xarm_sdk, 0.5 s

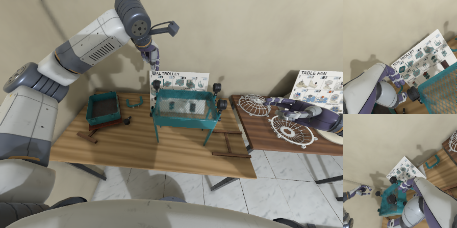R 424 -330 401, 0 100 0, 94 0 -34, 79, tips 15 0 124, 24 93 125, 6 94 126, -10 40 66, -22 39 60. L 598 118 425, 0 0 -100, -100 0 0, 17, tips 15 -31 125, 23 -63 125, 6 -63 125, -10 -40 66, -21 -39 60. Base. Head 5 49. Camera 127 6 678, 65 5 -76, 8 -100 0
right.set_servo_cartesian([424.5, -329.6, 400.7, -89.6, -70.2, -0.4])
right.set_gripper_position(698)
right.move_thumb(14.9, -0.3, 124.2)
right.move_index(23.8, 93.4, 125.5)
right.move_middle(6.1, 93.7, 125.7)
right.move_ring(-9.9, 40.1, 66.1)
right.move_little(-21.6, 38.8, 59.7)
left.set_servo_cartesian([597.6, 118.4, 424.5, 179.8, 0.2, -90.0])
left.set_gripper_position(150)
left.move_thumb(15.1, -30.8, 124.6)
left.move_index(23.2, -62.7, 125.4)
left.move_middle(6.4, -62.7, 125.0)
left.move_ring(-9.8, -40.1, 66.1)
left.move_little(-21.2, -39.1, 59.7)
base.move(0.0, 0.0, 0.0)
head.move(4.7, 49.2)

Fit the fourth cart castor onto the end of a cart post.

right.set_servo_cartesian([424.8, -332.0, 400.7, -89.6, -70.1, -0.3])
right.set_gripper_position(700)
right.move_thumb(14.9, -1.0, 124.2)
right.move_index(23.7, 93.6, 125.3)
right.move_middle(6.1, 94.2, 125.6)
right.move_ring(-9.9, 40.1, 66.2)
right.move_little(-21.5, 39.2, 59.5)
left.set_servo_cartesian([597.6, 118.4, 431.5, 179.8, 0.2, -90.0])
left.set_gripper_position(153)
left.move_thumb(15.2, -30.5, 124.6)
left.move_index(23.2, -62.9, 125.4)
left.move_middle(6.4, -62.9, 125.0)
left.move_ring(-9.9, -40.1, 66.4)
left.move_little(-20.6, -39.1, 59.6)
base.move(0.0, 1.2, 0.0)
